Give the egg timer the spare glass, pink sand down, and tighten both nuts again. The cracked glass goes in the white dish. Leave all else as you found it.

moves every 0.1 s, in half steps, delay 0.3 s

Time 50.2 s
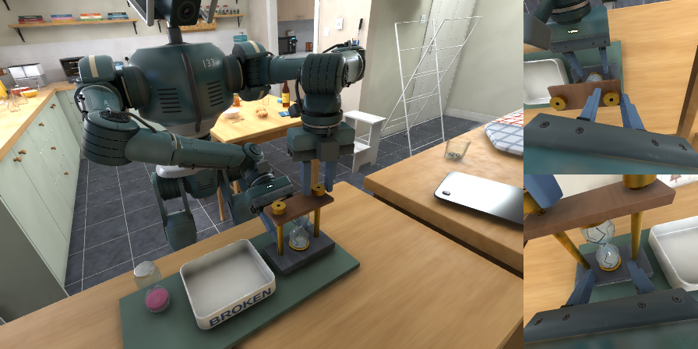C529 R510598355542554427413501450060e428538360 L522571357500600500600500506035e552522425

L502500498500614500500
L500502500500614500500
L500502498500614502500
L502502498500614502500
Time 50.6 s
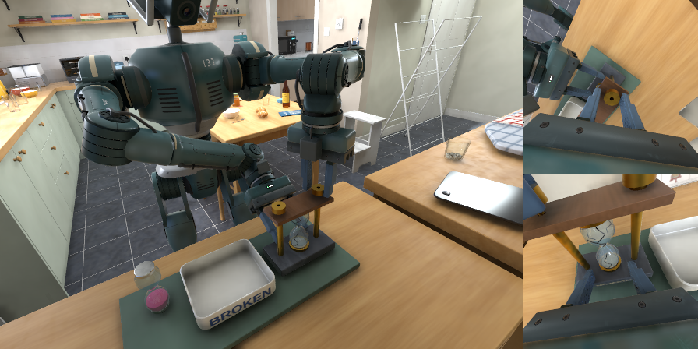C529 R510598355542554427413501450060e428538360 L522571357500600500564500423035e552523425

L502502498500606502485
L500502500500568500500
hold
hold
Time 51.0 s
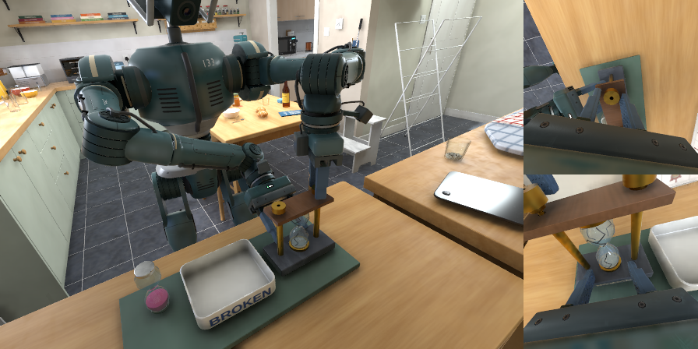C529 R510598355542554427413501450060e428538360 L522571357500600500496500400035e552523425

L502500500500492500500
L502500500500454500493
L502500500502410500504
L502500500502388500500
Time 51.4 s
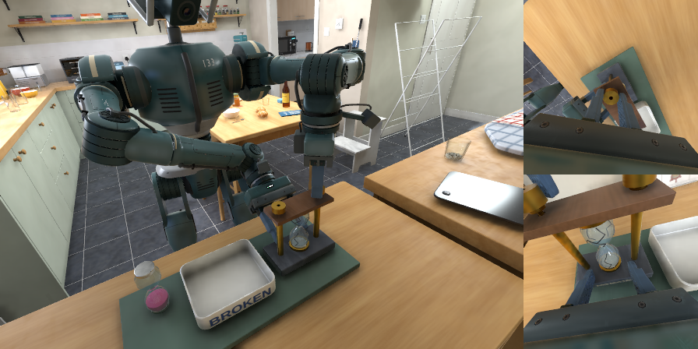C529 R510598355542554427413501450060e428538360 L522572357500600500478500402026e552524425

L502500500502380498500e500492502
L502500502502382498500
L500500502502382500500
L500502502502382500500
